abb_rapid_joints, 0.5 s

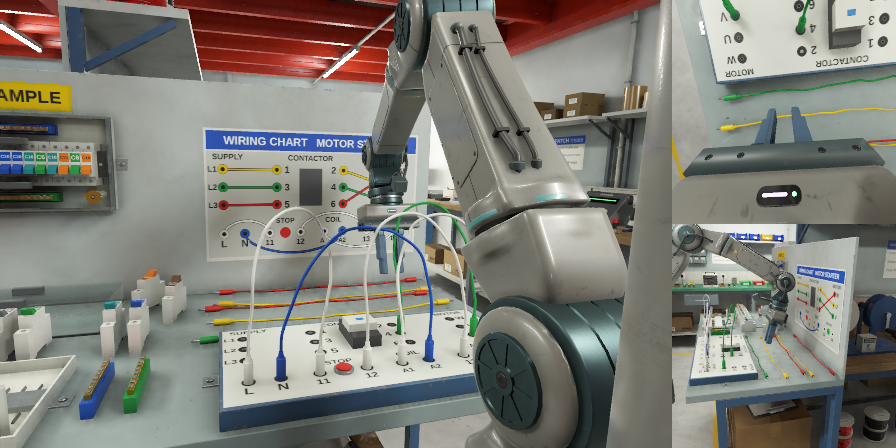R joints 9 30 -11 91 3 75 -9, 516 -152 98, -27 5 -96, 21 98 -1, 21. Torso joints 472. Base. Camera -118 289 292, 88 -45 -14, -45 -89 2
MoveAbsJ [9.5,29.6,-11.3,91.0,3.1,75.5,-9.2], vmax, fine, tool0;
g_MoveTo 21.3;
Set_torso [472.5];
Set_base [0.0,0.0,0.0];

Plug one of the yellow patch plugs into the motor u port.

MoveAbsJ [7.9,38.7,-7.5,82.9,-22.1,83.0,-42.9], vmax, fine, tool0;
